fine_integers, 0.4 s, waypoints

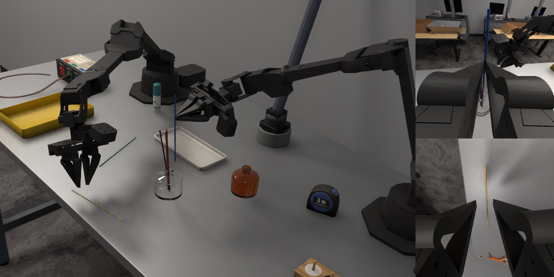R 582 -103 43, 14 34 -93, -97 -15 -21, 24. L 391 17 205, 95 -17 -25, -18 -98 1, 2. Camera 1062 784 729, -62 -62 -49, -73 68 6
58249,-10260,4313,-21409,17704,1474,2447,39064,1700,20470,23878,-2064,18492,172

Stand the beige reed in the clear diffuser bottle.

58247,-10268,4306,-21418,17709,1458,2449,39367,1465,20241,23879,-2057,18548,0
